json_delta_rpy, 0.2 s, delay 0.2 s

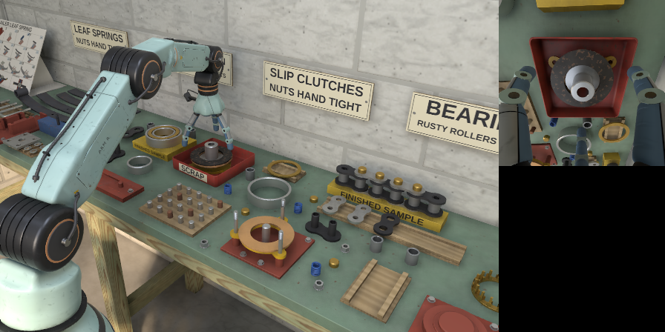R 607 143 99, 0 0 -100, 84 -55 1, 142, tips 0 -81 147, 70 40 147, -70 40 147. Base. Camera -337 -685 707, 71 51 -49, 59 -81 0

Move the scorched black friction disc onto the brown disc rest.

{"arm": {"position": {"x": 0.0, "y": 0.1, "z": -19.4}, "middle": {"middle_x": -1.1, "middle_y": 1.0, "middle_z": -0.1}}}
